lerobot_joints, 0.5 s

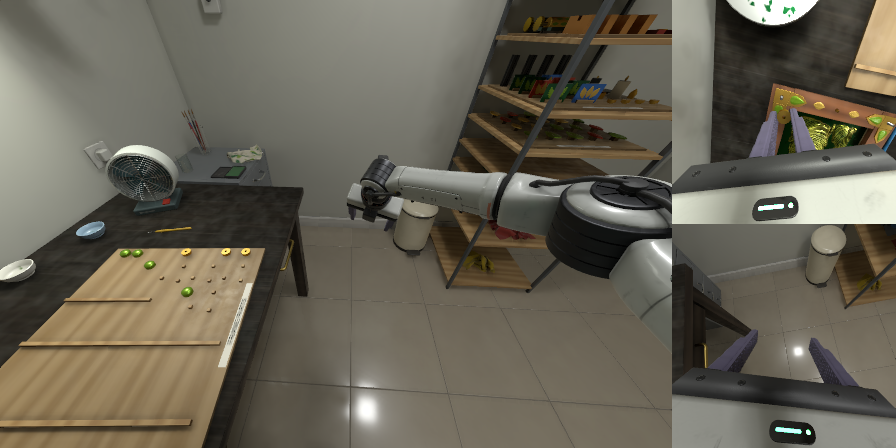R joints 92 4 -108 58 -108 59 79, 688 -20 86, 52 0 -85, -22 -97 -14, 96. L joints 91 120 -97 51 93 -85 137, -2 806 83, 0 0 -100, 45 -89 0, 24. Torso joints 298. Base. Camera 154 12 526, 75 10 -65, 14 -99 0
{"right_j1.pos": 91.8, "right_j2.pos": 3.6, "right_j3.pos": -108.0, "right_j4.pos": 58.0, "right_j5.pos": -107.8, "right_j6.pos": 58.8, "right_j7.pos": 79.0, "right_grip.pos": 75, "left_j1.pos": 91.4, "left_j2.pos": 120.4, "left_j3.pos": -97.0, "left_j4.pos": 51.2, "left_j5.pos": 93.2, "left_j6.pos": -84.9, "left_j7.pos": 137.3, "left_grip.pos": 19, "t1.pos": 298.2, "forward.pos": 0.0, "left.pos": 0.0, "turn_left.pos": 0.0}

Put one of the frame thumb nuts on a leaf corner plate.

{"right_j1.pos": 91.8, "right_j2.pos": 3.7, "right_j3.pos": -108.0, "right_j4.pos": 58.3, "right_j5.pos": -107.9, "right_j6.pos": 58.8, "right_j7.pos": 79.2, "right_grip.pos": 75, "left_j1.pos": 92.5, "left_j2.pos": 115.4, "left_j3.pos": -98.4, "left_j4.pos": 45.7, "left_j5.pos": 93.6, "left_j6.pos": -84.7, "left_j7.pos": 136.9, "left_grip.pos": 0, "t1.pos": 298.2, "forward.pos": 0.1, "left.pos": 0.0, "turn_left.pos": 0.0}
